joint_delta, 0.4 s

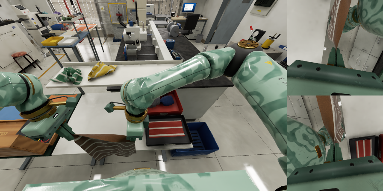R joints 98 12 -100 120 123 -81 39, 243 30 302, -21 14 -97, 98 1 -21, 2. L joints 94 77 -92 140 137 -103 5, 250 257 327, -21 -17 -96, -98 2 21, 2. Torso joints 452. Base. Head -3 48. Camera 112 -4 688, 67 -3 -74, -5 -100 0

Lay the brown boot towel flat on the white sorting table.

R480506480470437501475499 L458478501462404548463498 B500500500 E499500
